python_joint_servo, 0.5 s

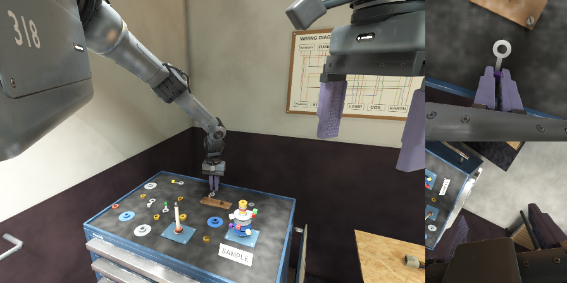R joints 147 6 -138 122 -30 31 -162, 387 -64 455, 0 0 -100, 0 -100 0, 94. L joints 52 47 -109 32 -40 20 149, 417 606 15, 0 0 -100, -86 52 0, 11. Torso joints 769. Base. Camera 149 -244 542, 28 90 -33, 95 -31 -3
right.servo_j([2.566, 0.098, -2.416, 2.128, -0.518, 0.549, -2.824])
right.gripper.move(0.094)
left.servo_j([0.913, 0.813, -1.901, 0.558, -0.702, 0.357, 2.593])
left.gripper.move(0.011)
torso.move(0.769)
base.move(0.000, 0.000, 0.000)

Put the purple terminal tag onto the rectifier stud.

left.servo_j([0.962, 0.922, -1.900, 0.764, -0.711, 0.264, 2.501])
left.gripper.move(0.000)
